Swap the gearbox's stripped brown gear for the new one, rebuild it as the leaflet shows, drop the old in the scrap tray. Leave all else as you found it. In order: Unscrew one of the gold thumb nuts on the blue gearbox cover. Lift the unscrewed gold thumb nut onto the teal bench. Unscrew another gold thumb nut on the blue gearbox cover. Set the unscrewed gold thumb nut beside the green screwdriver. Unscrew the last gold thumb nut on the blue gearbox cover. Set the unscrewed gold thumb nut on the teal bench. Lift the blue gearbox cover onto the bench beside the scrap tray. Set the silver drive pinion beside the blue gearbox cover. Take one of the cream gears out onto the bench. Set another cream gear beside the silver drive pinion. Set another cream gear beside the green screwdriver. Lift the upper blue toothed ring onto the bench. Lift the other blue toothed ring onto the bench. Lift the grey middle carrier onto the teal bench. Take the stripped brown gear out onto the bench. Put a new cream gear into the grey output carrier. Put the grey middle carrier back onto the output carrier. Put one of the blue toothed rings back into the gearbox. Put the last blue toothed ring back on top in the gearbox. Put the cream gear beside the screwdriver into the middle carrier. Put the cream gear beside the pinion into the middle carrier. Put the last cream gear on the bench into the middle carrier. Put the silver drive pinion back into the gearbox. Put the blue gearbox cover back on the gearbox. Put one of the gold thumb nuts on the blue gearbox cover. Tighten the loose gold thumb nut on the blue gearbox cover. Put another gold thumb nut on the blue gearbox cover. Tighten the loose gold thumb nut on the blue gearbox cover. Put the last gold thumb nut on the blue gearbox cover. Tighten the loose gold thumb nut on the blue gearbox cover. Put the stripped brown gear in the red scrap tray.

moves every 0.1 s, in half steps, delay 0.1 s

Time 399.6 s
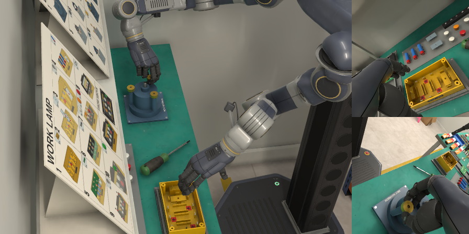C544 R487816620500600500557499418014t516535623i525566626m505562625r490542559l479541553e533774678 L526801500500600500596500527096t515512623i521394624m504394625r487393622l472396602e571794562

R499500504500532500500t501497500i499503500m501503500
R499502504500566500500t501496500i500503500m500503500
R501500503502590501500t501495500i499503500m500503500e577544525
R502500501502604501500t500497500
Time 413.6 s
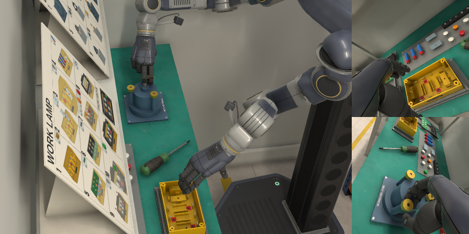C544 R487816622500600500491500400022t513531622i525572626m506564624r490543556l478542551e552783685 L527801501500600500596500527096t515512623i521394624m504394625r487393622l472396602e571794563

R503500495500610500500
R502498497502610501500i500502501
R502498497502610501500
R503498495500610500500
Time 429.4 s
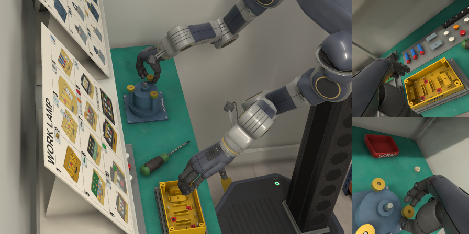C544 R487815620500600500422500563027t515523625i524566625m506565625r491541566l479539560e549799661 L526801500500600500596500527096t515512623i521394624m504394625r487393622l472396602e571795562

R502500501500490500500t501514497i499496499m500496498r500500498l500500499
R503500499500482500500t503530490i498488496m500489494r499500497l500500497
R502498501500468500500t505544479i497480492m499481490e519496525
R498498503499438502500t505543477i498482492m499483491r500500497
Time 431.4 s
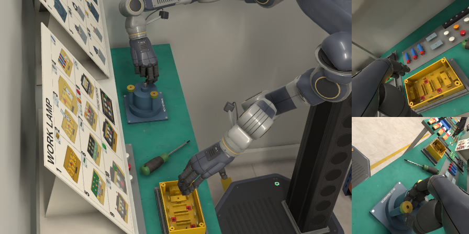C544 R487815620500600500538500408013t513534623i524565625m505559623r489543557l478542552e537770685 L526801500500600500596500527096t515512623i521394624m504394625r487393622l472396602e571795562

R504498501500502500500t502506498i500495499m500498499
R506498502500506500500t500498500i499500500m500501500r500499500l499500500e504496505
R506500502500518500500t500497500i500502500m500503500r500500501l500500501
R504500501503530499500t501496500i500503500m500504500
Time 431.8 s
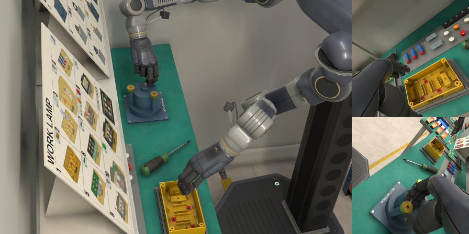C544 R487815620500600499535500406015t512533623i524566626m505560624r490542557l477542552e537770685 L526801500500600500596500527096t515512623i521394624m504394625r487393622l472396602e571794562

R504500501503560499500t501496500i500504499m500504500
R503500499500592500500e576530526
R501502498500606500500i500501500m500503501
R499502497502608501500m500503500
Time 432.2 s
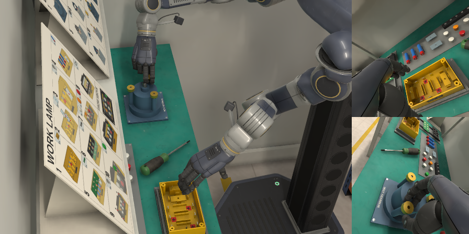C544 R487815621500600500483500401023t513529623i524570625m506564624r490542558l477542552e548774690 L527801501500600500596500527096t515512623i521394624m504394625r487393622l472396602e571794562

R501500496502604501500m500502500
R502498497502602501500t500499501m500502500r500499502l501500501
R501498498499604502500
R499498497499608502500t501499501
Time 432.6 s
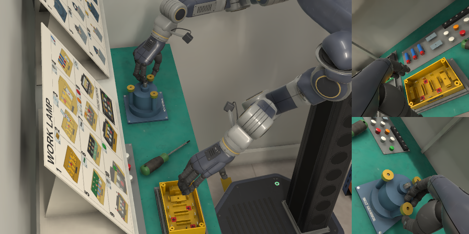C544 R487816621501600501419501442026t512527623i524569625m506567624r490542559l478542553e561782689 L526801501500600500596500527096t515512623i521394624m504394625r487393622l472396602e571794562

R499496497502610501500l500499501
R501496498502610501500t502501500e453548423
R502498497502610501500
R502500497501610498500t503504499e424518416
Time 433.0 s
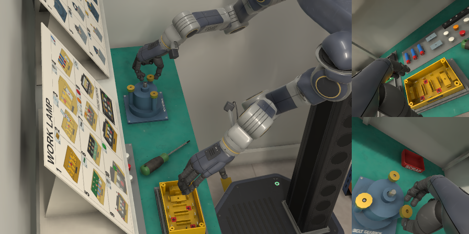C544 R487815621500600499402500520029t511524624i524569625m506567624r490541560l478541554e558795675 L526801501500600500596500527096t515512623i521394624m504394625r487393622l472396602e571794562

R502500497501582498500t504505499
R502500497503538499500t504506499
R503500499503510499500t505506499
Rt504506499
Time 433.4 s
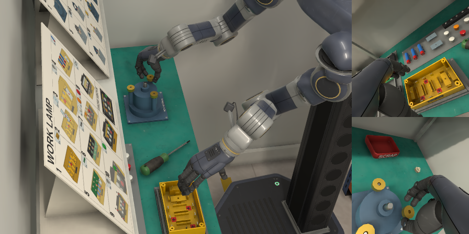C544 R487815620500600500422500562028t512525624i524569625m506567624r490541560l478541554e548797663 L526801500500600500596500527096t515512623i521394624m504394625r487393622l472396602e571794562

Rt504506499
Rt503507499e502506489
Re514518476
Re522524464
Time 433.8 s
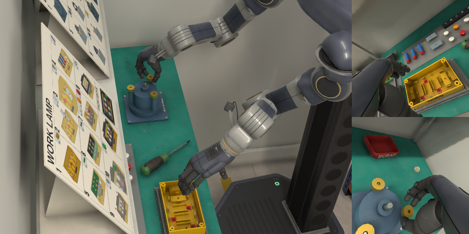C544 R487815620500600500422500563028t514525624i524569625m506567624r490541560l478541554e548798662 L526801501500600500596500527096t515512623i521394624m504394625r487393622l472396602e571794562

Rt502507498e524524461
Rt502508498e519520467
hold
hold
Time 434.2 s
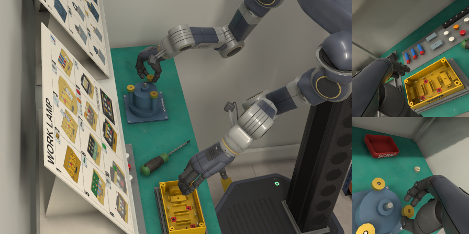C544 R487815620500600500422500563027t514527624i524569625m506567624r490541560l478541554e553803654 L526801500500600500596500527096t515512623i521394624m504394625r487393622l472396602e571794562

Rt503502500i499497500m501500501r500499507l501498506
R499500502500496500500t501499501i499494500m501497501
R499500502500494500500t501498501r500499505
R500500500501490498500i500495500m500496500
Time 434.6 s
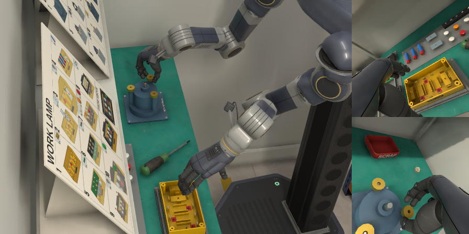C544 R487815621499600500421500562027t514524624i524566626m507566625r490540566l478539559e554803654 L526801500500600500596500527096t515512623i521394624m504394625r487393622l472396602e571794562

R503500499501476498500t502513497i500496498m499497498r500500499l500501499
R503500499500460500500t503529491i498489496m499490495r500500497l501500497
R503500499498432499500t505543480i497483492m499484491l501500497
R501500503500404500500t505543478i497484493m499484492r500500497l501501497e564506526
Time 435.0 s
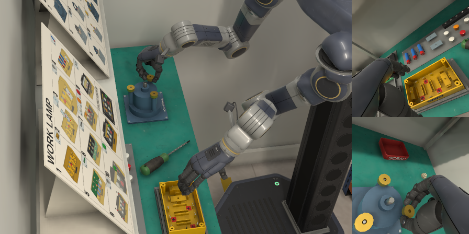C544 R487816620500600500412500547018t516527624i523559624m506561623r490540565l478539559e558804655 L526801500500600500596500527096t515512623i521394624m504394625r487393622l472396602e571794562

R498498503500392500500t504542478i498482492m499483492r500500497l501501497
R497498505499390502500t501540480i498482493m500484493
R497498505499388502500t498536482i499483493m501487494r500500497l500500498
R499498504499388502500t495531486i498488495m502491496r500501497l500500498e474454579
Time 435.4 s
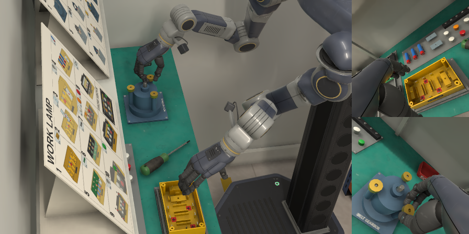C544 R488816620501600500404501474012t522531623i523559624m504558622r490540561l479540555e568804663 L527801500500600500596500527096t515512623i521394624m504394625r487393622l472396602e571794562

R498498506499388502500t492525491i499491497m501494498l500500498
R497498505499390502500t490517494i498495498m501497499r500501497l500501498
R497498505497390501500t489511496i499496499m500498499l500501498
R497500505498390499500t490508498i499498500m500499500r500501498
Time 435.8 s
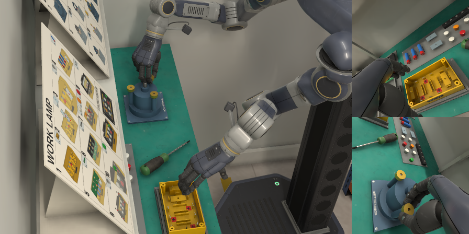C544 R488815620500600501455501411014t521531624i524560624m506560624r490541558l479540553e559793677 L526801500500600500596500527096t515512623i521394624m504394625r487393622l472396602e571794562

R495500504500388500500t492506498m500499499l500501499
R496502502500388500500t492509497i499491497m500496498r500502499e401436490
R496502502500388500500t494511497i499490497m500492497
R497500501500396500500t496514496i498488496m500489496e408426475
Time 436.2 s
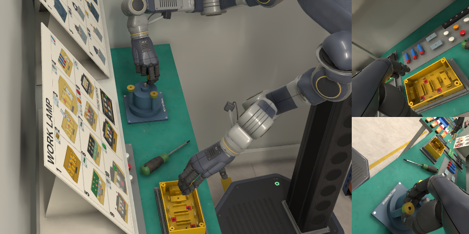C544 R488815621500600500544500410017t515532623i524563625m506564624r490543556l478542551e540781679 L526801501500600500596500527096t515512623i521394624m504394625r487393622l472396602e571794562

R496498499500436500500t499518494i497487496m500486495
R494498501500476500500m499487495
Rt500517494
Rt500515495i498488496m499487495
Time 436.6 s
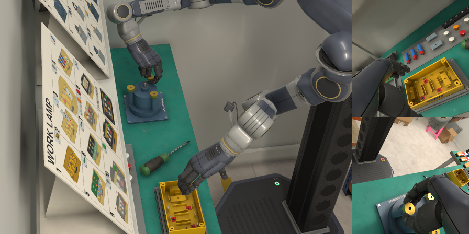C544 R488815621501600500576499435016t514532623i524562625m506564625r490543556l478542551e528771675 L526801501500600500596500527096t515512623i521394624m504394625r487393622l472396602e571795562

Rt500511497i499491497m500490496
R496500499501504503500t500504499i500497499m500497499
R497500501501510503500t500499500i500501500m500501500
R497500501500524500500t499498500i499502500m500502500e514504512
R498500499500542500500t499496500i499503500m500502500
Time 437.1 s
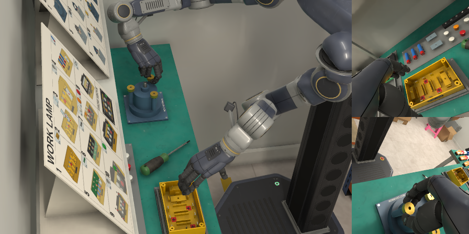C544 R488815621500600500574500432018t514532624i525563625m506566625r490543556l478542551e528771676 L526801500500600500596500527096t515512623i521394624m504394625r487393622l472396602e571795562

R500500500502572501500t500496500i499503500m500503500
R501498498502598501500t500497500e579544533
R501498498500608500500i499500499m500501500
R501498498499608502500m500499500
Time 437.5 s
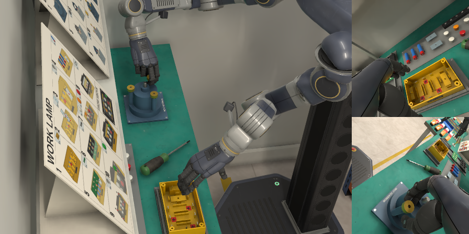C544 R487816621500600501531501405026t514528624i524568626m506569625r490543556l478542551e540778682 L526801501500600500596500527096t515512623i521394624m504394625r487393622l472396602e571794562

R497502498501612503500e587552503
R495504497500612500500i500499500
R499502494501610498500m499502500
R502496497500610500500t501498500i500501500r500499502l500499501
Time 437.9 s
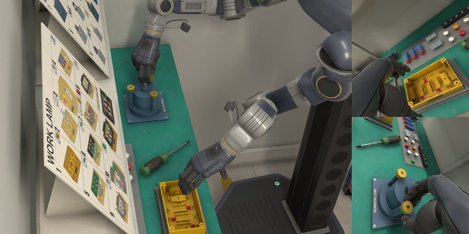C544 R487816621500600500451500413025t514527624i524568625m507568625r490543556l478542551e559789683 L526801501500600500596500527096t515512623i521394624m504394625r487393622l472396602e571795562

R504496498502610501500
R505498496502610501500l500499501
R502500497503610499500r500500502l500500502
R501500498501610498500t501501500e453518437
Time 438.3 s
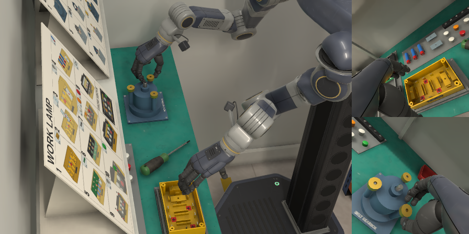C544 R487815621500600500403500477029t514525624i524569625m506569625r490542558l478541552e566800670 L527801501500600500596500527096t515512623i521394624m504394625r487393622l472396602e571795562

R501502498501610498500
R503502499503604499500t502503500r500500502l501500502
R504500498503566499500e442492471
R503498499503524499500t503504500r500499501
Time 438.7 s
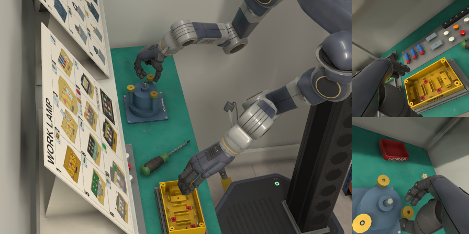C544 R487815621500600499416500554031t513523624i524569625m506569625r490542560l478541554e555803658 L526801501500600500596500527096t515512623i521394624m504394625r487393622l472396602e571794562

Rt501504500r500499501l500499501
Rt501504500
R503500499t500501500i500497500m500497500r500499505l500499504
Rt500499500i500496500m500496500l501499504
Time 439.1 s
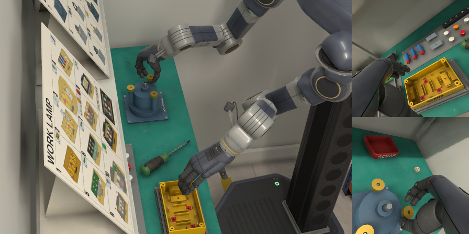C544 R487815621500600500422500563030t515524624i524569625m506569625r490541561l478540556e552802657 L526801501500600500596500527096t515512623i521394624m504394625r487393622l472396602e571795562

R500500500501498498500
R502500501500494500500i500496500m500496500
R503500499500486500500t500506499i500499500m500499500
R503500499500458500500t501521495i499493498m500493497r500500498l500501498
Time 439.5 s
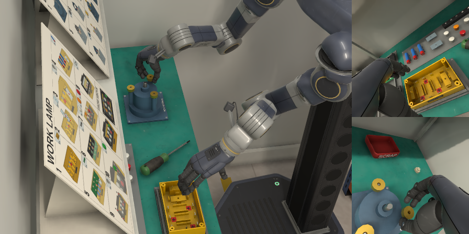C544 R487815621500600500421500561027t515523625i524565625m506565625r490540566l479539559e552802657 L526801500500600500596500527096t515512623i521394624m504394625r487393622l472396602e571794562

R503500499500426500500t503536486i498486495m500486493r500500497l500500497e557506533
R502498501500406500500t505545477i497481492m499481490
R498498506499394502500t503541479m499484492r500500497l501500497e554488555
R498498506499390502500t501540479i498483493m499482491r500500497
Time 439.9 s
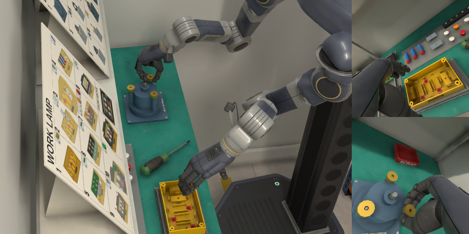C544 R487816619501600500401501517014t519531623i523559623m506560623r490540563l479539557e562803663 L527801500500600500596500527096t515512623i521394624m504394625r487393622l472396602e571794562

R497496508499390502500t496535483i498485494m501484492l501501498
R498496506499390502500t492529487i498487495m501487494r499500497l500500498
R498496506499390502500t488522491i498491497m501491496l500500498
R497498508497390501500t485516494i500494498m500494498r500501497l500500498
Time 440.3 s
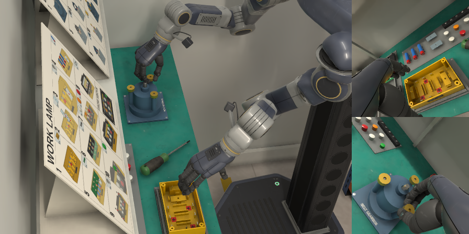C544 R488816620501600501421501439009t527535622i523558623m506559623r490540560l479540554e564795678 L526801500500600500596500527096t515512623i521394624m504394625r487393622l472396602e571794562

R497498508497390501500t483508497i500497499m501497499l500501498
R494498508499390502500t485505499i500499500m501498500r500501498
R492498504499396502500t488502499i500501500m501498499r499501498
R492500502500434500500t490501499m501497499l500501499e437460494
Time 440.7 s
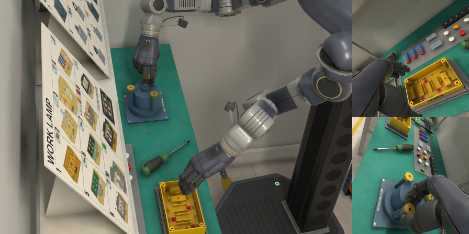C544 R488815620500600500491500400013t522534623i524561625m506562625r490541557l479540552e550783684 L527801501500600500596500527096t515512623i521394624m504394625r487393622l472396602e571794562

Rr500501499
Rt493507498i498495499m500492497r500501500
Rt500514496i497489497m499489496
Rt501514496i498490497m499491496
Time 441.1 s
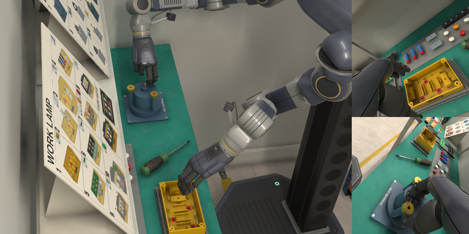C544 R487815620500600500520500402017t513531623i525564625m507563625r490542556l478541551e543778684 L526801501500600500596500527096t515512623i521394624m504394625r487393622l472396602e571794562

R497500501500504500500t501505499i500497499m500497499
R497500501500512500500t500499500i501502500m501502500
R497500501502540501500t500497500i500503500m501504500
R500500500502570501500t500496500i500504500m500504500
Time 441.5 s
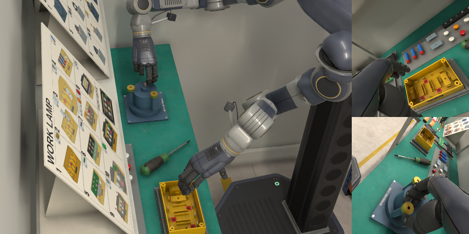C544 R487815620501600500517500401017t514531623i526564625m507563625r490543556l478541551e543779684 L526801501500600500596500527096t515512623i521394624m504394625r487393622l472396602e571794562

R500502500502592501500t500496500m499504501
R498502499502606501500t500498500i500502500m499504501e575546492
R501500496500610500500m500504501
R501496496500610500500t500499500i499500500r500499502l500499501
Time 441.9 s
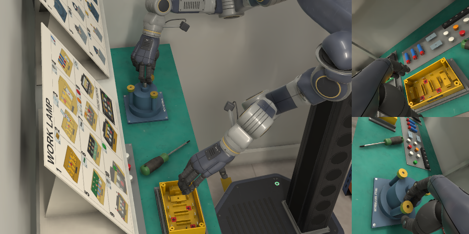C544 R487816621500600501455501411025t514527623i525568625m507567625r490543556l478541551e558788684 L526801501500600500596500527096t515512623i521394624m504394625r487393622l472396602e571795562

R502496497502610501500i499500500r500498504l500500503
R502496497502612501500t501498500i499500500r500498504l500499503
R502498497502612501500
R501500498502610501500l500500501e459526432
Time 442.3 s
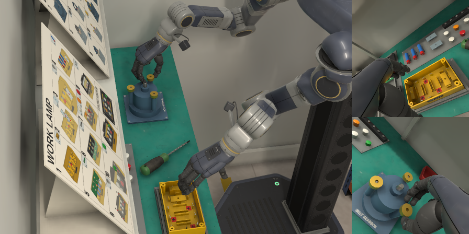C544 R487815621501600500407501463028t513526624i525568625m507569625r490541559l478541553e566799673 L526801501500600500596500527096t515512623i521394624m504394625r487393622l472396602e571794562

R500500500502610501500t501501501r500500501l501500501
R503498499502604501500e424496447
R504498498503566499500t503503500
Rt502504500l500499501
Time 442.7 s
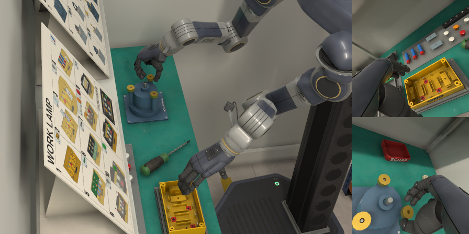C544 R487815621500600499414500551031t513523625i524568625m507569625r490540561l478540555e555802659 L526801501500600500596500527096t515512623i521394624m504394625r487393622l472396602e571794562

hold
R503500499500500500500t501504499
hold
hold
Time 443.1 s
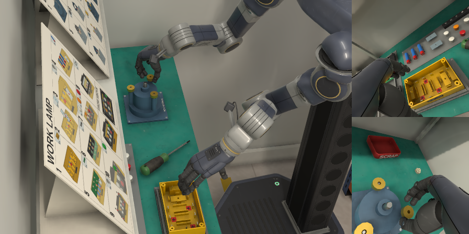C544 R487815621500600500420500560029t515524625i524568625m507569625r490540561l478539556e552801658 L526801501500600500596500527096t515512623i521394624m504394625r487393622l472396602e571794562

R500500500500498500500t500501500i499497500m499496500r500500505l501500504
Rt500500501i499496500m499495500
R502498501500494500500i500496500m499495500
R502498501500486500500t500501500i500498500m500499500r500500501l500500501
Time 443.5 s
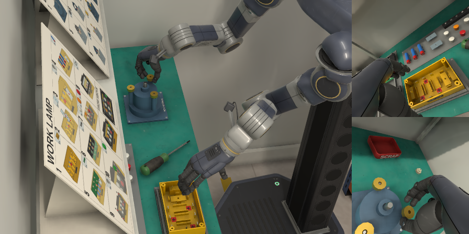C544 R487815620500600500420500560027t515524625i524566625m506566625r490540565l479539559e552801658 L526801500500600500596500527096t515512623i521394624m504394625r487393622l472396602e571794562

R503500499500456500500t501513497i500496499m500496498r500500499l500500499
R503500499500424500500t503529490i498489496m500489495r500500497l500500497e554504538
R502498501500404500500t504542481i497483493m499482491
R499498504500394500500t503541480i498485494m499484492r500500497l501500497e548482561
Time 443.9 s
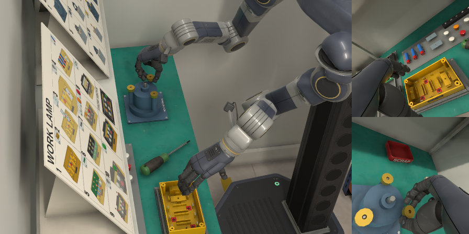C544 R487816620501600500405501531018t517528624i523560624m506561624r490540565l479539558e559802662 L526801500500600500596500527096t515512623i521394624m504394625r487393622l472396602e571795562

R498498506499390502500t501537483m499485493r500500497l501501498
R497498508499390502500t499534484l501501498
R497498508499390502500t496530487i498488496m500487495r500500497l500500498
R496498507499390502500t493524490i498492497m500491496l500500498
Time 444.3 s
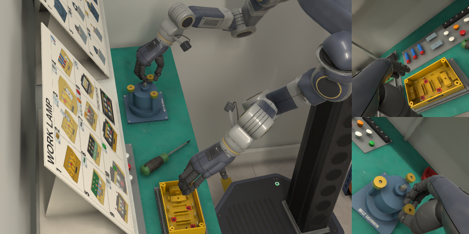C544 R488816620501600501412501452012t523532623i524559623m505559623r490540561l479540555e565796676 L527801500500600500596500527096t515512623i521394624m504394625r487393622l472396602e571794562

R496498507499390502500t491518493i498494498m500493497r500501497l500500498
R496498507499390502500t489513496i499496499m500495498r500501497l500501498
R494498506497390501500t489509497i499497500m501496499l500501498
R492498504497398501500t489508498m501496499r500501498
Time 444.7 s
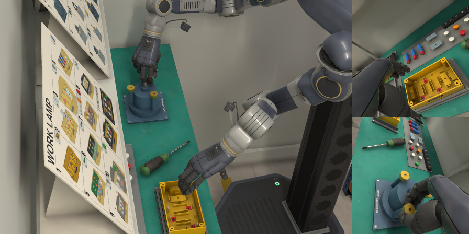C544 R488815620500600501476501403014t522532623i524561624m505560624r490541558l479540553e554784685 L527801500500600500596500527096t515512623i521394624m504394625r487393622l472396602e571794562

R493498503500436500500t489506498i499496499m501496498l500501499
R493498503502476501500t491506498i499495498r499501499e472480498
R494498501t493506498r499501499
Rt494507498i499494498m499492497
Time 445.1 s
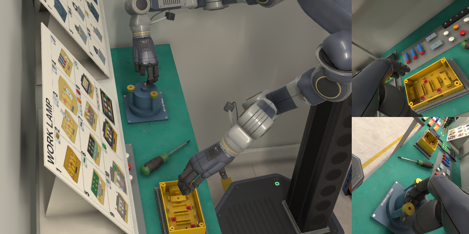C544 R488815620501600500525499403017t517531624i524563625m507563625r490542556l478542551e542777684 L526801501500600500596500527096t515512623i521394624m504394625r487393622l472396602e571795562

Rt496507497m499493497
R494498501502504501500t499503499i500498499m500498499
R494498501502514501500t500499500i500501500m501501500
R494498501502546501500t500498500i500503500m501503500
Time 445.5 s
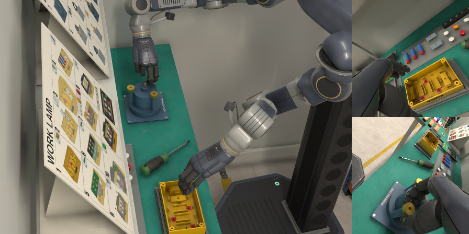C544 R488815620500600500524500403017t517531624i524563625m506563625r490542556l478542551e541777684 L526801501500600500596500527096t515512623i521394624m504394625r487393622l472396602e571795562

R497498501502578501500t499497500i499503500m500503500
R497500501501600503500t500496500i500503500m499504500e579542507
R498502499500610500500t500497500
R501502496500612500500i500501500m499504501
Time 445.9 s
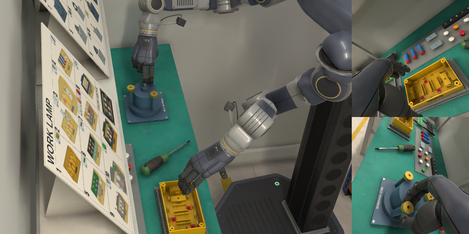C544 R487815621500600501474500403024t517528624i524568625m507566625r490542556l478542551e554783686 L526801501500600500596500527096t515512623i521394624m504394625r487393622l472396602e571795562

R501498496502610501500t499499500r500499502l500499501
R502496497502610501500t499499500l500500503
R501496498502612501500l500500503
R501496498502612501500r500500502
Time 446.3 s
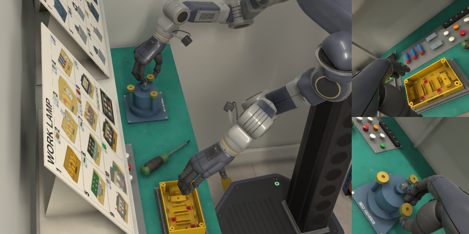C544 R487816621501600500411501454028t516526624i524568625m506569626r490541557l478541552e565795678 L526801501500600500596500527096t515512623i521394624m504394625r487393622l472396602e571795562

R501498498502610501500
R502500497502610501500r500500502l500499501e437512436
R501500498502604501500t501502500r500500502
R501498498502566501500t502502500l501499501
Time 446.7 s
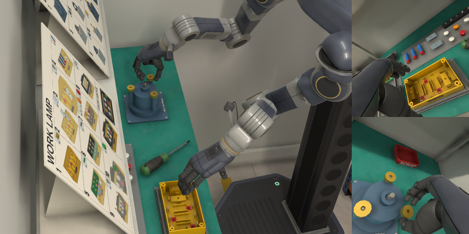C544 R487815621500600499406501534030t515524624i524568625m506570626r490541559l478541554e558801663 L526801501500600500596500527096t515512623i521394624m504394625r487393622l472396602e571794562

R503498499t502503500r500499501
Rt501503500
R503498502501500498500
hold
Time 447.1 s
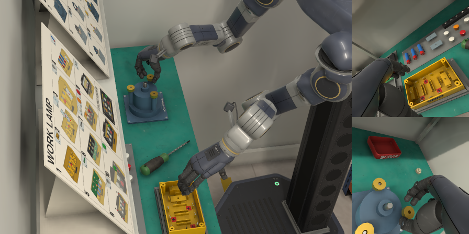C544 R487815620500600500420500560030t516524624i524568625m506570626r490541561l478540555e552801658 L526801500500600500596500527096t515512623i521394624m504394625r487393622l472396602e571794562

Rt499501500i499497500m500495500r500500505l501499504
Rt498500500i499496500m500494500
R502500501500498500500i499496500m500494500
R502500501500490500500t499502499i500501500m500499499
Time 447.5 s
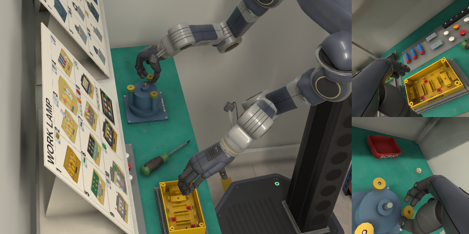C544 R487815620500600500420500560028t517524625i524567625m506567626r490540564l479540557e551801658 L526801500500600500596500527096t515512623i521394624m504394625r487393622l472396602e571794562

R503500499500478500500t500514497i500496499m500496498r500500499
R503500499500444500500t502530490i499489496m499489494r500500497l500500498e538502533
R502500501500410500500t504543480i497480492m499481490
R499498504499394502500t504543478i497482493m499482491r500500497l501500497e562486563
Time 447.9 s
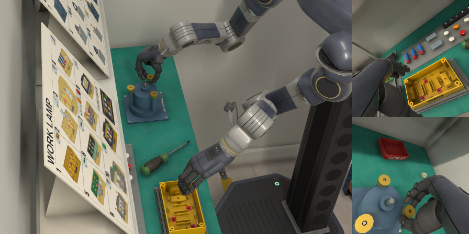C544 R487816620501600500409501541018t517528624i523561624m506561624r490540565l479539559e556801662 L526801500500600500596500527096t515512623i521394624m504394625r487393622l472396602e571795562

R498496506499390502500m500482491r500500497
R497496508499390502500t498538480l501501498
R498496506499390502500t492532484i498485494m499486493r500500497l500500498
R500498507499390502500t487524489i499491496m495489495l500500498
